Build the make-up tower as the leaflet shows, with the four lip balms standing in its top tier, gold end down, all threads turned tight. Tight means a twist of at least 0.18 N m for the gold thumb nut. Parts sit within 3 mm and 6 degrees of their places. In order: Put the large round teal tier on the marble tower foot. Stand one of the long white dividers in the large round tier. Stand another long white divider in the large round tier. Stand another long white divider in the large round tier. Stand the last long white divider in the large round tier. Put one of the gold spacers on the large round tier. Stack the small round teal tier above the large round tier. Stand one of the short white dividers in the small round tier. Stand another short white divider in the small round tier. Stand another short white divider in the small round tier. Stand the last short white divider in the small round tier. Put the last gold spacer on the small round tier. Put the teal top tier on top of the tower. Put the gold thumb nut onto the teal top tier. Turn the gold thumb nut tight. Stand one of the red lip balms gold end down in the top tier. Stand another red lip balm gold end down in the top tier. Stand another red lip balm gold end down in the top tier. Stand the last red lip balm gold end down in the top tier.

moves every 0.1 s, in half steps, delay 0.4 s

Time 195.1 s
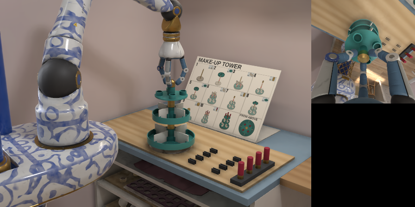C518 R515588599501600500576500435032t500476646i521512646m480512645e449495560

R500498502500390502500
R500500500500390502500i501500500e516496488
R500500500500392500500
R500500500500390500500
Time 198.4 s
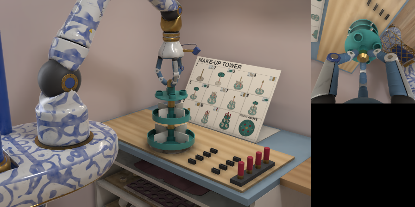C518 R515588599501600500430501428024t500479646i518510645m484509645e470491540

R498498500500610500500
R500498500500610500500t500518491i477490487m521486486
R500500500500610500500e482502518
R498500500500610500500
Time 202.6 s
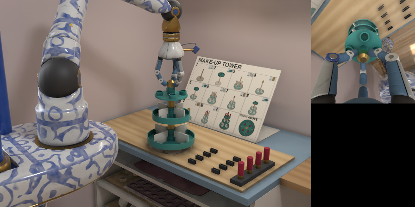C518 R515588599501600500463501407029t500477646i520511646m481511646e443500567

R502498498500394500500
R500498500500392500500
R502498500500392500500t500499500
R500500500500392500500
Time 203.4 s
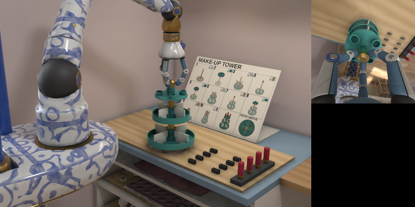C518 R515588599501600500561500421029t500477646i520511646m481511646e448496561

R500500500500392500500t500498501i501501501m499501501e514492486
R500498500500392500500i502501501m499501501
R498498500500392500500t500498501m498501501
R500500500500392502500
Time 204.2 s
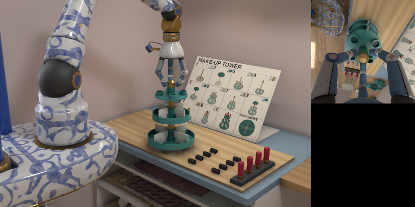C518 R515588599501600500580499560035t500475647i522512646m478513647e456492553

R500500500500392500500e510498490
R498500500500392500500
R498498500500394500500
R500500500500392500500
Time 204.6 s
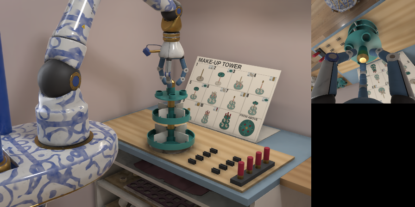C518 R515588599501600500515500599036t500474647i523513646m477513647e460491550

R500500500500392500500
R500500500500392500500
R500498498500392500500
R500500498500392500500
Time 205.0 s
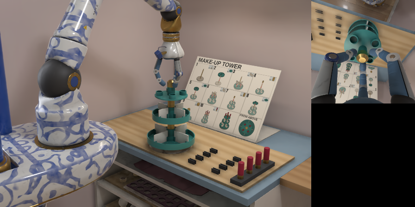C518 R515588600501600500442501582036t500474647i523513646m477513647e463491547

R500500498500392500500
R500500500500408500500
R500500500500448500500
hold
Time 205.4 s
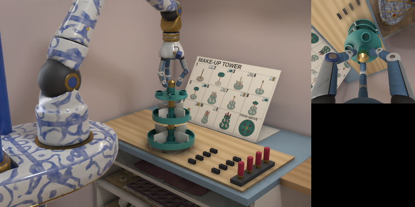C518 R515588599501600500401501517036t500474647i523513646m477513647e466491544

hold
R500498500500500500500t500505500i496498500m504498500
hold
Rt500505500i496498500m505498500
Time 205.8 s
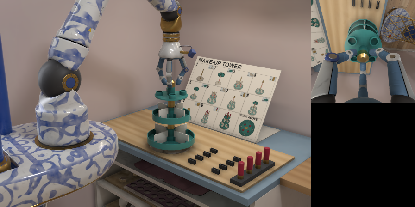C518 R515588599502600500406501466036t500474647i523513646m477513647e469491542

Rt500501500i496498500m505498500
Ri496497500m504498500
Rt500508497i492495496m507495496
Rt500515493i485491491m515491491
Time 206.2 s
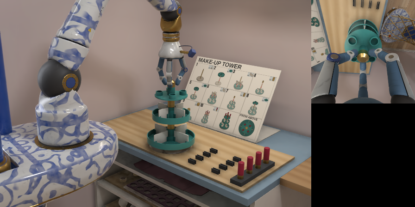C518 R515588599502600500406501465030t500478647i520512646m480511647e469491542

Rt500518491i481489488m518489488
R498500500500516500500t500516493i483490490m516491490e492500506
R498500500500556500500i482490490m517490490
R498500500500590500500t500516493i481490490m517489490
R500502500500606500500t500519491i478489487m520487488
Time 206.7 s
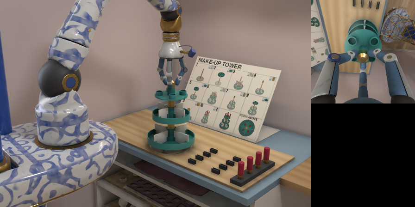C518 R515588599502600500406501466024t500479647i518510646m484509646e469491542

R500502500500608500500t500521489i476488485m522486485
R498502500500608500500t500522488i473487483m524485483
R498502500500608502500i474487483
R500502500500610502500i474487483
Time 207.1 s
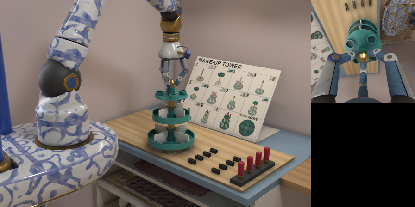C518 R515588599502600500400502500023t500480646i518509646m484510645e467491543

R500502500500608500500t500522488m525484483e482502518
R498500500500608500500t500522488i473486482m525484482
R498502502500608500500
R500502502500608500500
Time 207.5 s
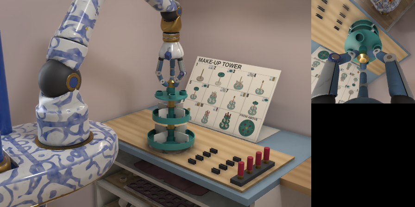C518 R515588599501600500428501570022t500480646i517509645m484509645e464491546

R500500500500608500500t500523488m526484482
R500502500500610500500
R500502500500608500500m526483482
R500502500500608500500t500522488m525483482e480506520
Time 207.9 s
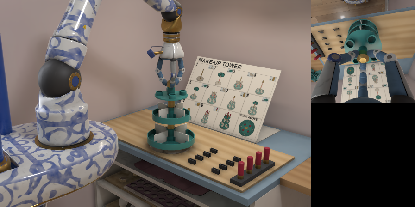C518 R515588599501600500498500600022t500481646i517509645m484510645e461491549

R500502500500608500500
R500502500500608500500
R500502500500604500500i472488482
R500500500500592500500
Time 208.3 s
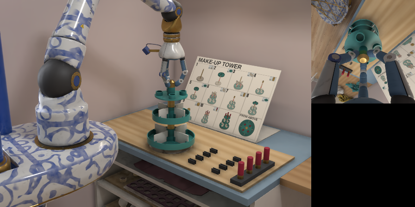C518 R515588599501600500569500573022t500481646i517509645m484510645e458492552

R500500500500580500500i469491481m522479482
R500500500500576500500i468493481m521477482
R500500500500574500500e482510518
R500500500500574500500i467495482m519475483
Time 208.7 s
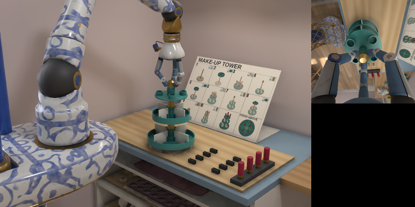C518 R515588599500600500600500505022t500481645i519506645m486512645e454493556

R500500500500566498500m518474483
R500500500500538498500i467497482m516471483
R500500502500514500500
Rt501521489i466499482m514469483
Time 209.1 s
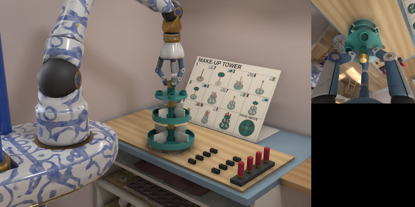C518 R515588599500600500588500452022t500481645i519505645m488514645e451495558

hold
Rt501521489i466500483m513468483
hold
Rt501521489i467500483m512467483
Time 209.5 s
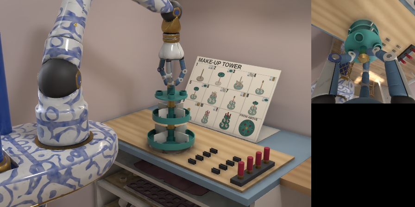C518 R515588599501600500571500429022t500481645i519505645m490515644e449496560

hold
Rt501513494i480495490m512481489
Rt500502499i497498499m502497499
Rt500499500i502498500m500501500
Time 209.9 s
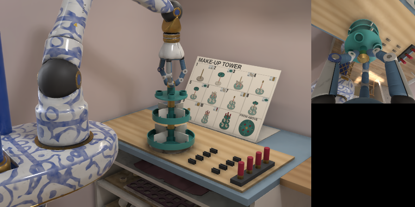C518 R515588599500600500571500429022t500481645i518508645m489515645e450496560

Rt500499500i502499500m499501500
Rt500499500i502500500m498500500
Rt500498500i502500500m498500500
Rt500496500i503501500m496500500
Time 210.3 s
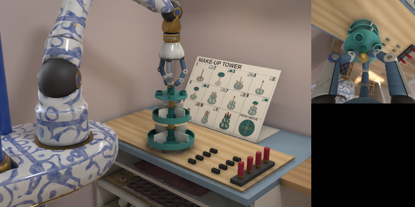C518 R515588599500600500570500429023t500480646i517510646m489515645e450496560

hold
R500500498t500499500m497500500
Rm499500500
R500494498t500501500i500501500m497499500
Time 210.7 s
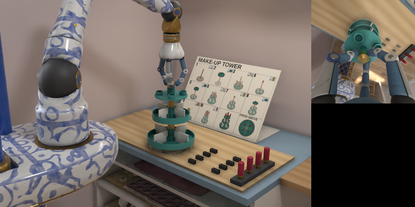C518 R515589599501600500570500428029t500478646i520510646m487518645e450496560

R500478498t500499500i501502500m495498501
R500456494500498500500t500499501i499502501m495495502
R502436486500492500500
R504432474500486500500
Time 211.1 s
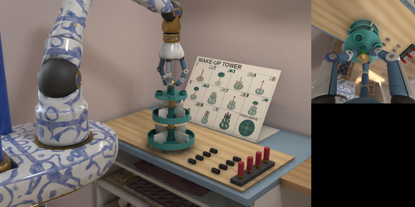C518 R515589599501600500570500428032t500476646i522511646m484518645e449496560

R508448458500480500500m500499500
R519472440500474500500
R535498422498468500500
R549518414498466500500
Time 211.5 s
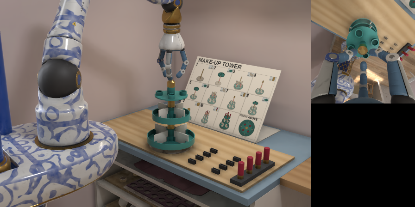C518 R515579597501600501572500431034t500475647i522513647m479513647e449493556

R561534415500468500500
R567544419500468500500
R569550421500468500500
R571554423498466500500
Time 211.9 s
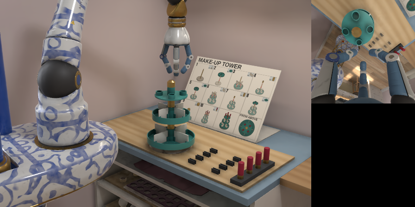C518 R520574584501600500584499446034t500475647i521513647m479513647e450488548

R569558425500466500500e562528509
R567562427500464500500
R563564429500462498500
R561566429500462498500
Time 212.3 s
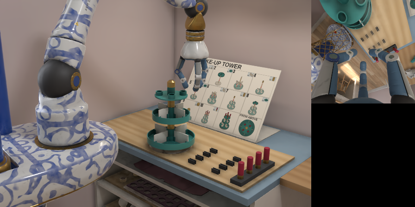C518 R534584567500600500595500467034t500475647i521513647m479512647e460489546

R559568429500462498500
R557570431500460498500
R555572430500460498500
R551572434500462498500
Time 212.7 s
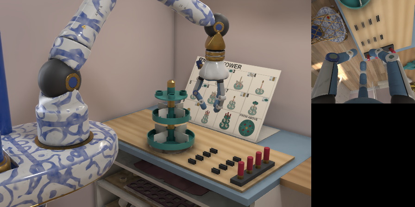C518 R547597551500600500600500493034t500475647i521513647m479512647e474496546

R547574442500466498500
R536568454500472498500
R522554470500482498500
R510534486500492498500
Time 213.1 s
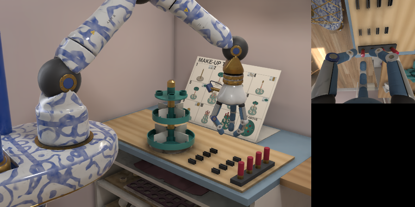C518 R559612537500600500598500521034t500475647i521513647m479512647e489504542

R502514496
hold
R500498500
hold
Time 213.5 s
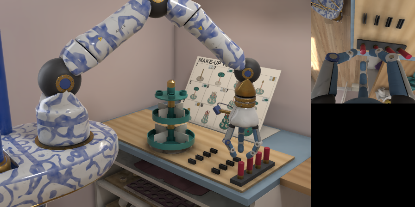C518 R566625528500600500593500538034t500475647i521513647m479512647e500513537

hold
R500508500
R500518500
R500528500
R500530498
R500528498
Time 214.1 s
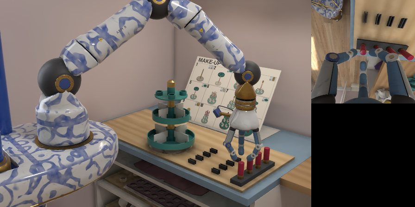C518 R566626528500600500592500538034t500475647i521513647m479512647e501514536

R500520500
R500512500
hold
hold
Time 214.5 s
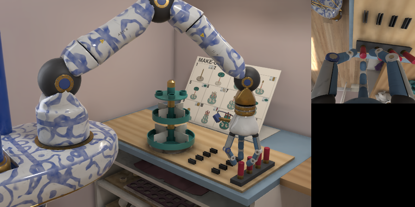C518 R566631528500600500592500538034t500475647i521513647m479512647e503517536

Rt500504500i497498500m503498500
Rt500506500i495497500m505497500
Rt500506500i495497500
Rt500506500i495497500m505497500
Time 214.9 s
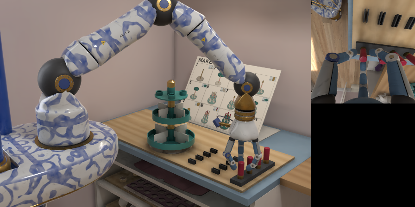C518 R566634528500600500592500538034t500475647i521513647m479512647e504519536

Rt500503500m503498500
Rt500507497i491494496m509495496
Rt500502500i498498500m502498500
Rt500504499i496497498m504497498
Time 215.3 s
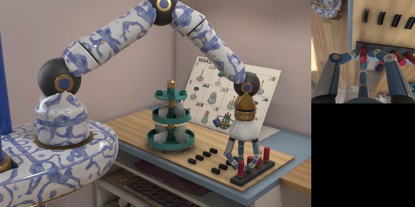C518 R566634528500600500592500538023t500481647i517510647m483510647e504518536

Rt500507497i491495496m508495496
Rt500510495i487493493m513493493
R500496500t500508496i490495495m510494495
R500484500t500506497i492495495m509495495
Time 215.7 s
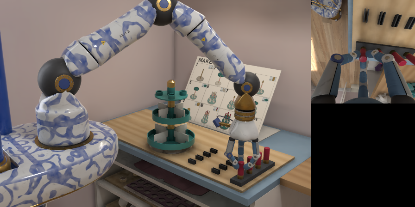C518 R566634528500600500592500538016t500484647i514508647m486508647e504518536

R500470502i492495496m508495496
R494452512500498500500i493496496m507496496
R486438524500496500500i492496496m508496496e466462516
R476428542500494500500
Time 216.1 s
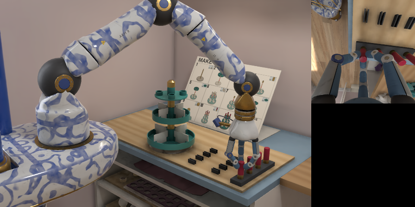C518 R566633528500600500592500538014t500485646i513508646m487508646e504518536

R465426558500492500500t500507497i491495495m509495495
R461426566500490500500
R459426570500490502500
R459428572500490502500
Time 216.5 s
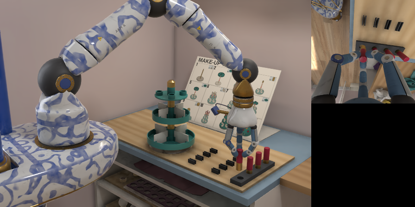C518 R564623531501600500592499540014t500485646i513508646m487508646e500513538

R459430572500490502500
R459430570500488502500
R459430570500488502500
R461428572500488500500
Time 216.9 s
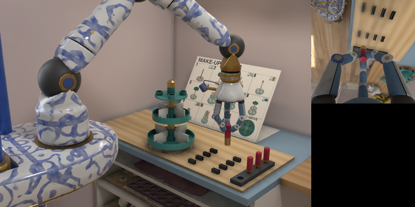C518 R556607545501600500589499546014t500485646i513508646m487508646e488503542

R461430572500488500500
R459432572500488502500
R457436574500488502500
R455444578500486500500
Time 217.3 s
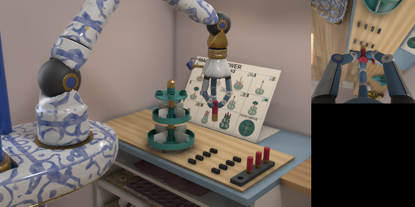C518 R548593560501600500585499553014t500485646i513508646m487508646e477496543

R451454584500486500500e470498518
R449468586500486502500e476504526
R451484586500486502500
R459502572500488500500
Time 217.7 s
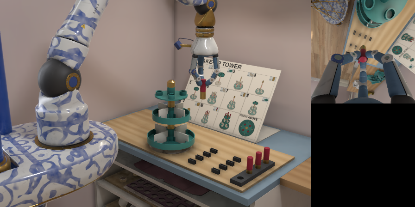C518 R539579575501600500580499560014t500485646i513508646m487508646e469492544

R467516556500490500500
R482524534
R492526516
R498516504
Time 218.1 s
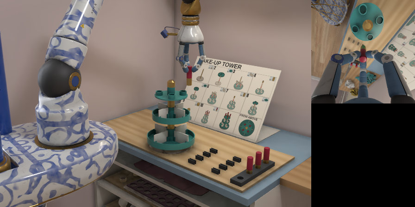C518 R529573593501600499573500568014t500485646i513508646m487508646e463492548

R500506500502498500500
R500500498
hold
hold
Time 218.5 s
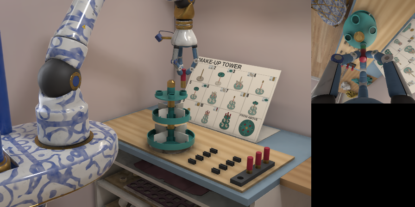C518 R526578599501600499571500570014t500485646i513508646m487508646e463494552

hold
R500504500
R500510500498498502500
R500512500
R500510500500500500500
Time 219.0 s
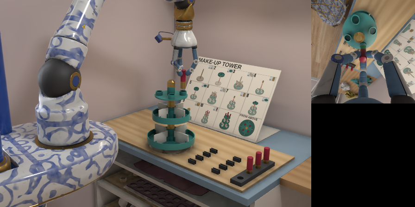C518 R526578599501600500570499571014t500485646i513508646m487508646e463494552

R500508500
R500508500
R500512500
R500514498
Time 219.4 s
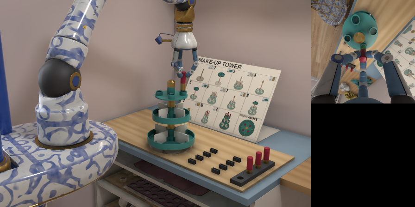C518 R526580599500600499570501572014t500485646i513508646m487508646e463494553

R500512498
R500508500
hold
R500502500
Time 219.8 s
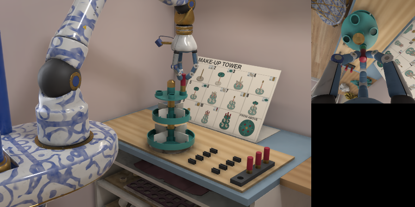C518 R526582599500600499570500571014t500485646i513508646m487508646e463495553

hold
R500500500
Rt500506497i493496496m507496496
Rt500502499i498499499m502499499
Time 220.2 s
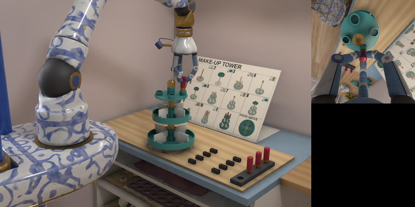C518 R526584599500600499570500571014t500485646i513508646m487508646e464495554

Rt500499500i501500500m499500500
Rt500498500i501501500m499501500
Rt500498500i501501500m499501500
Rt500498500i502501500m498501500
Rt500497500i503502500m497502500
Rt500497500
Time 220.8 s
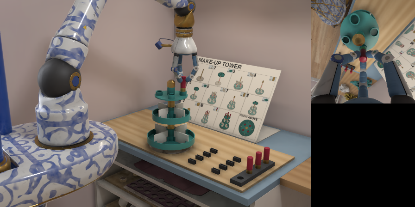C518 R526584599500600499570500571017t500484646i514508646m486508646e464495554

Rt500497500i503501500
Ri502501500m498501500
R500498500t500497500i503501500m497501500
R500484498t500496500i503502500m496502500
